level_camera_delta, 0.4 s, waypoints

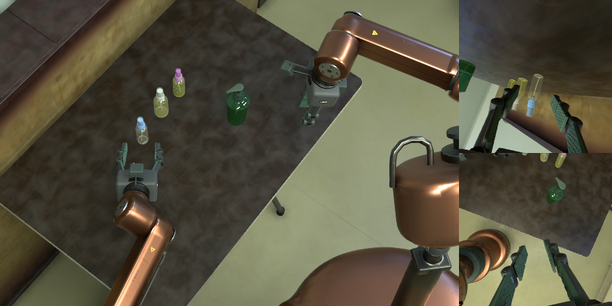R 242 1546 892, -9 99 9, -1 -9 100, 40. L -158 1763 891, -2 49 87, -100 0 -2, 72. Camera 2587, 4 89 45, 100 -4 0

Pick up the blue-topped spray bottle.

R496501501499514502500 L500500500501500500500
